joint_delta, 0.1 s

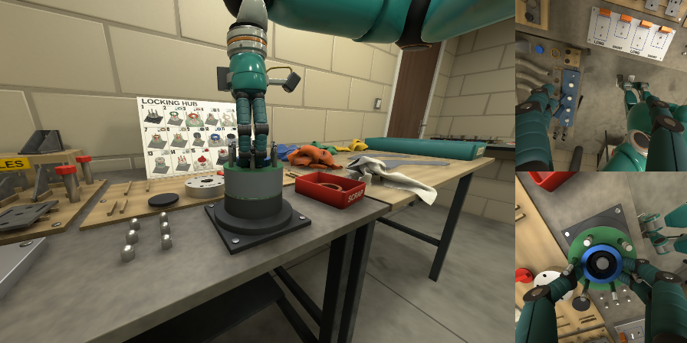R joints 97 82 -64 123 101 -91 -86, 411 -238 969, 0 0 -100, -87 50 0, 49, tips 0 -33 146, 12 36 146, -12 30 146. L joints 27 135 19 85 -44 114 -72, 339 403 1263, 0 0 -100, 0 -100 0, 126, tips 0 75 145, 12 -74 147, -12 -74 147. Torso joints 433. Base. Head -40 15. Camera 175 -60 1018, 74 -62 -26, -64 -77 0

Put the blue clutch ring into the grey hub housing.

R500500500500499500501503t500498500i500502500m500502500 B500500500
